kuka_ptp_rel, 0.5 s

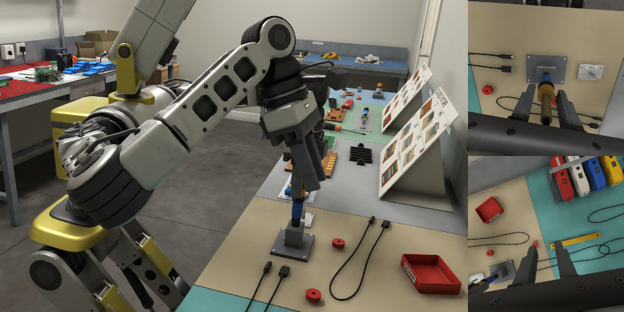R joints 106 56 -65 100 -96 111 51, 469 -304 268, 42 -8 -91, -19 -98 -1, 28. L joints 101 0 -81 72 -82 102 -123, 443 -60 142, 0 0 -100, 28 96 0, 35. Torso joints 276. Base. Camera 465 -912 517, -18 92 -35, 98 21 5

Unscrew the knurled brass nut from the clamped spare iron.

L: PTP_REL {A1 -0.46, A2 -0.04, A3 0.63, A4 0.01, A5 -0.56, A6 0.32, A7 -19.64}
L: GRIP(0.0)
